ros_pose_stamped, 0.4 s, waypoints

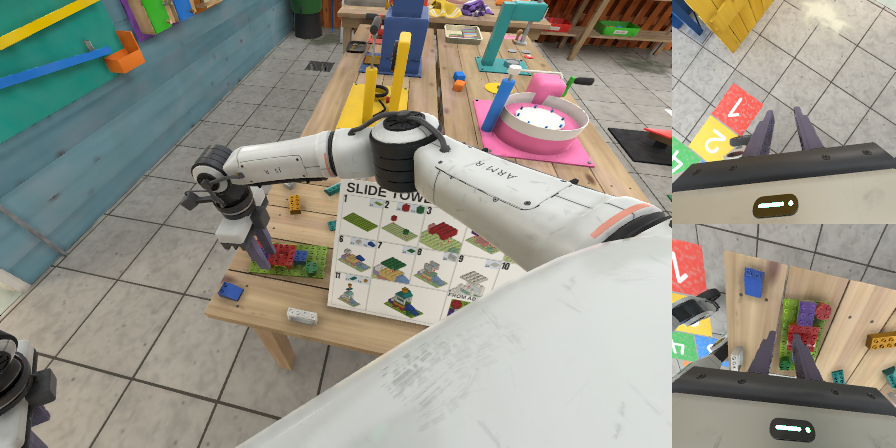R 522 -62 72, -8 -10 -99, 79 -61 0, 32. L 373 355 89, -2 39 -92, 100 4 0, 37. Base. Head -29 50. Camera 137 -37 612, 56 -31 -77, -48 -88 0
right_pose: {position: {x: 0.5215, y: -0.0624, z: 0.0723}, orientation: {x: 0.897, y: 0.438, z: -0.058, w: 0.028}}
right_gripper: {position: 0.0315}
left_pose: {position: {x: 0.3725, y: 0.3555, z: 0.0890}, orientation: {x: -0.678, y: -0.707, z: -0.138, w: 0.146}}
left_gripper: {position: 0.0372}
base: {forward: 0.0000, left: 0.0000, turn_left: 0.000}
head: {pan: -0.502, tilt: 0.876}

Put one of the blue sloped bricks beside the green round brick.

right_pose: {position: {x: 0.5269, y: 0.0449, z: 0.0647}, orientation: {x: 0.919, y: 0.393, z: -0.007, w: 0.001}}
left_pose: {position: {x: 0.3725, y: 0.3553, z: 0.0889}, orientation: {x: -0.678, y: -0.707, z: -0.139, w: 0.146}}
base: {forward: -0.0002, left: 0.0000, turn_left: 0.000}
